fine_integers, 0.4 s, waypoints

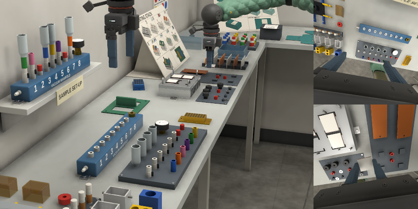R 635 -301 95, 0 0 -100, 5 -100 0, 39. L 693 556 329, 0 0 -100, 0 -100 0, 110. Base. Camera 194 1803 678, 29 -90 -34, -95 -31 0
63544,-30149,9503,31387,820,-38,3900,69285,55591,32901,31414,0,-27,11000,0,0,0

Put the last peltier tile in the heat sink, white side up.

68780,-19436,10350,31378,253,-1,3299,69311,55644,32856,31412,2,-1,11000,2,-1,-3
